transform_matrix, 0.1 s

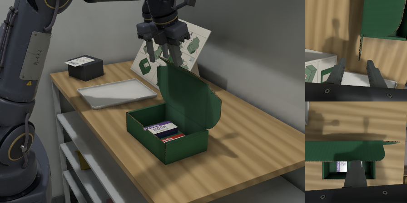R 552 -136 1073, 33 3 -94, 15 -99 2, 0. L 601 63 1023, 13 -6 -99, -99 -6 -13, 42. Base. Camera 17 -1002 1411, 42 80 -42, 89 -46 0
right matrix: 0.932 0.146 0.333 0.552 0.144 -0.989 0.030 -0.136 0.334 0.020 -0.942 1.073; gripper: 0.000
left matrix: 0.055 -0.990 0.133 0.601 -0.996 -0.064 -0.061 0.063 0.069 -0.129 -0.989 1.023; gripper: 0.042
base: 0.000 0.000 0.000

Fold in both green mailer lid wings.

right matrix: 0.899 0.300 0.319 0.549 0.300 -0.953 0.049 -0.154 0.319 0.051 -0.946 1.081
left matrix: 0.055 -0.990 0.133 0.600 -0.996 -0.064 -0.061 0.062 0.069 -0.129 -0.989 1.024
